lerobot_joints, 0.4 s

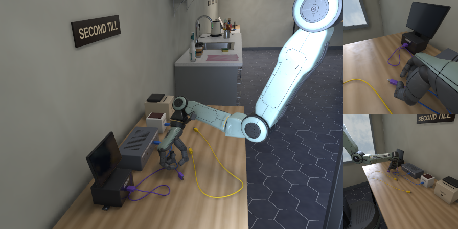R joints 24 15 82 38 -103 -48, 512 -42 37, -41 26 -88, 74 66 -15, 6, tips 22 38 129, 24 74 130, 8 52 90, -13 49 79. Torso joints 711. Base. Camera 228 865 668, 29 -88 -38, -96 -29 -5
{"j1.pos": 23.9, "j2.pos": 15.2, "j3.pos": 81.6, "j4.pos": 38.2, "j5.pos": -103.2, "j6.pos": -47.6, "grip.pos": 5, "thumb_x.pos": 22.4, "thumb_y.pos": 38.4, "thumb_z.pos": 128.5, "index_x.pos": 23.9, "index_y.pos": 74.4, "index_z.pos": 130.4, "middle_x.pos": 8.0, "middle_y.pos": 52.5, "middle_z.pos": 89.8, "ring_x.pos": -13.3, "ring_y.pos": 48.7, "ring_z.pos": 79.3, "t1.pos": 711.5, "forward.pos": 0.0, "left.pos": 0.0, "turn_left.pos": 0.0}

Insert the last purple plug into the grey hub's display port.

{"j1.pos": 18.5, "j2.pos": 15.6, "j3.pos": 80.8, "j4.pos": 30.7, "j5.pos": -104.4, "j6.pos": -42.2, "grip.pos": 5, "thumb_x.pos": 22.4, "thumb_y.pos": 37.9, "thumb_z.pos": 128.4, "index_x.pos": 23.8, "index_y.pos": 74.1, "index_z.pos": 130.4, "middle_x.pos": 7.1, "middle_y.pos": 52.5, "middle_z.pos": 89.5, "ring_x.pos": -13.3, "ring_y.pos": 48.6, "ring_z.pos": 78.7, "t1.pos": 711.5, "forward.pos": -0.1, "left.pos": 0.0, "turn_left.pos": 0.0}
